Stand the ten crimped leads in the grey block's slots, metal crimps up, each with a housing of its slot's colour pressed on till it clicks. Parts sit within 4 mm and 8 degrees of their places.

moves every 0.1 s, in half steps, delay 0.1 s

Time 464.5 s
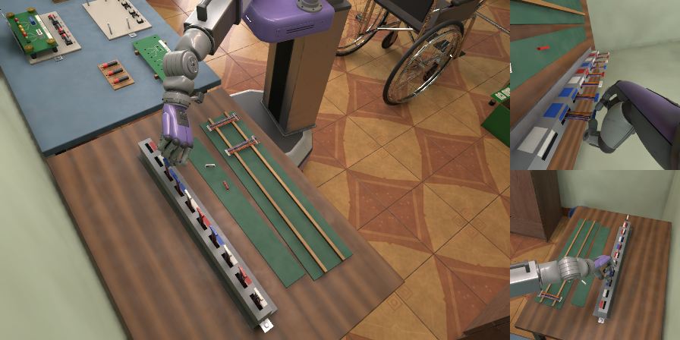C554 R457671379449575457556491417002t518531604i518565605m507532570r492529564l483530557e473632445

R497496503504500493500
R495496503508500488500
R495496503511500485500
R496496501512500483500
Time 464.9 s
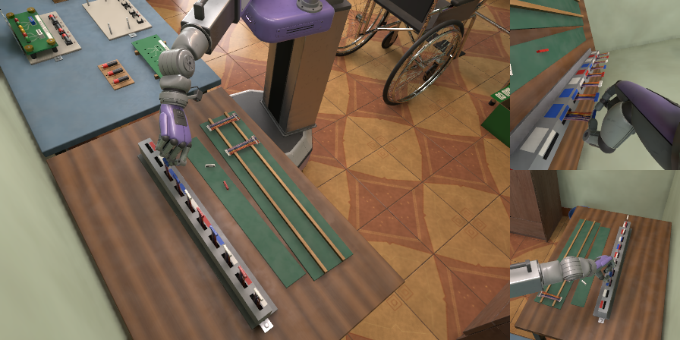C554 R457671379452578460555491417002t518531604i518565605m507532570r492529564l483530557e471630445

R496496501513500481500
R496496501515500480500
R497496501516500478500
R498496499516500478500
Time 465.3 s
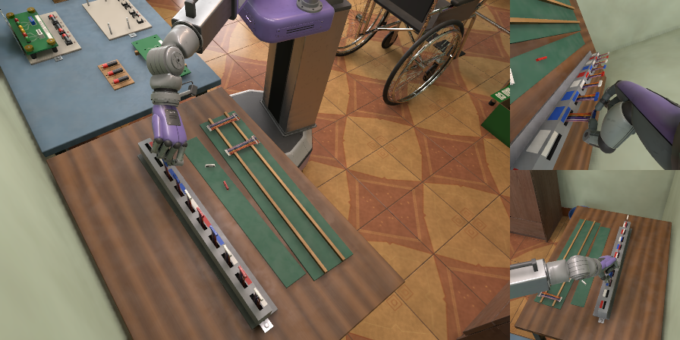C554 R456671379464588468554492416002t518531604i518565605m507532570r492529564l483530557e466627441

R498498499515500480500
hold
R497498501504500495500
hold
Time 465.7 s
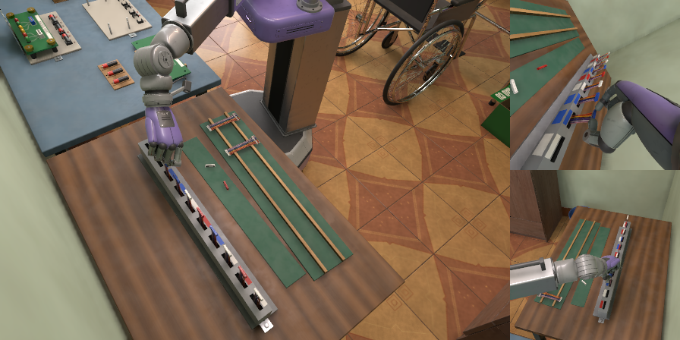C554 R456671379474593475553493416002t518531604i518565605m507532570r492529564l483530557e461624436

R499498502
hold
R499498502504500495500
R497498501509500486500
R496498499513500479500
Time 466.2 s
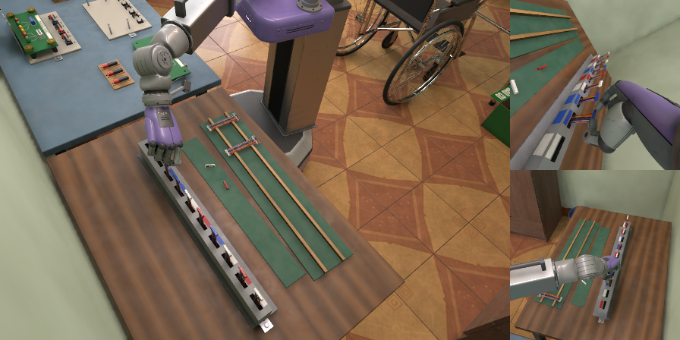C554 R456671379475594476553493416002t518531604i518565605m507532570r492529564l483530557e461624436

R496498499516500478500
R498498499518500479500
R497498501518500477500
R497498501516500478500
